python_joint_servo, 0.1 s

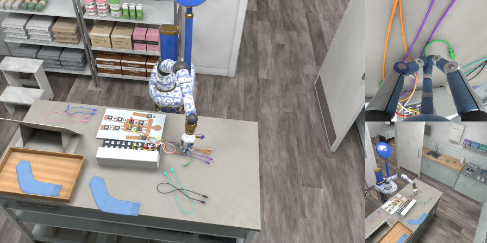R joints -32 47 -10 80 -5 41 46, 628 219 43, 28 -7 -96, 92 -27 29, 0, tips 0 -5 148, 8 4 149, -2 5 146. Torso joints 529. Base. Camera 1857 306 1796, -64 -6 -76, -11 99 1
arm.servo_j([-0.557, 0.813, -0.177, 1.399, -0.093, 0.709, 0.799])
arm.gripper.move(0.000)
arm.move_thumb(0.000, -0.005, 0.148)
arm.move_index(0.008, 0.004, 0.149)
arm.move_middle(-0.002, 0.005, 0.146)
torso.move(0.529)
base.move(0.000, 0.000, 0.000)

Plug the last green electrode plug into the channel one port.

arm.servo_j([-0.575, 0.797, -0.182, 1.446, -0.096, 0.686, 0.816])
arm.gripper.move(0.040)
arm.move_thumb(0.000, 0.022, 0.128)
arm.move_index(-0.027, -0.016, 0.117)
arm.move_middle(0.026, -0.015, 0.119)
